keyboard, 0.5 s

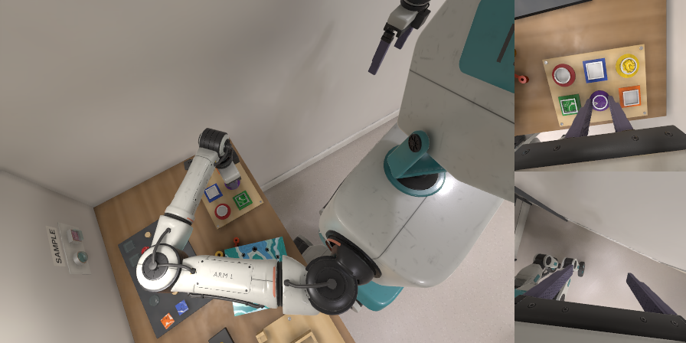R 360 612 634, 0 100 0, 70 0 71, 128. L -141 801 311, 0 100 0, -50 0 87, 38. Base. Camera 835, -6 92 39, 100 6 0

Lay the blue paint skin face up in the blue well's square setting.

L> r18 s2 z2
